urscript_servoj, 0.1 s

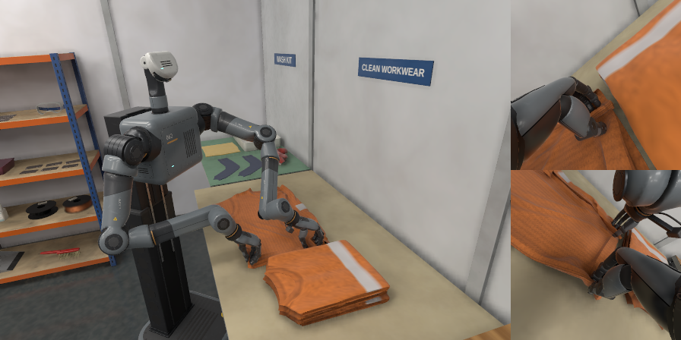R joints -4 28 -42 118 14 -61 7, 417 -66 29, -3 -3 -100, 76 65 -4, 0, tips 17 38 125, 24 53 125, 6 51 127, -13 47 121. L joints 69 29 -107 81 35 -75 133, 617 96 28, 10 8 -99, -77 -62 -13, 33, tips 17 -22 124, 26 -72 124, 6 -72 125, -15 -71 121. Torso joints 743. Base. Camera 875 -933 791, -40 84 -38, 91 40 -6
servoj([-0.0693, 0.4968, -0.7364, 2.0618, 0.2373, -1.0621, 0.1292]) # right
rq_move(255) # right
set_thumb([0.017, 0.038, 0.125]) # right
set_index([0.024, 0.053, 0.125]) # right
set_middle([0.006, 0.051, 0.127]) # right
set_ring([-0.013, 0.047, 0.121]) # right
servoj([1.2054, 0.4995, -1.8747, 1.4130, 0.6086, -1.3123, 2.3260]) # left
rq_move(167) # left
set_thumb([0.017, -0.022, 0.124]) # left
set_index([0.026, -0.072, 0.124]) # left
set_middle([0.006, -0.072, 0.125]) # left
set_ring([-0.015, -0.071, 0.121]) # left
set_torso([0.743])
set_base([0.000, 0.000, 0.0000])

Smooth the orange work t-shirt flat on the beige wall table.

servoj([-0.0694, 0.4971, -0.7363, 2.0611, 0.2375, -1.0612, 0.1289]) # right
set_thumb([0.019, 0.059, 0.117]) # right
set_index([0.023, 0.042, 0.121]) # right
set_middle([0.006, 0.043, 0.122]) # right
set_ring([-0.013, 0.048, 0.121]) # right
servoj([1.2086, 0.5155, -1.8535, 1.4387, 0.6579, -1.2919, 2.2974]) # left
rq_move(166) # left
set_thumb([0.017, -0.021, 0.123]) # left
set_base([0.000, 0.000, -0.0003])
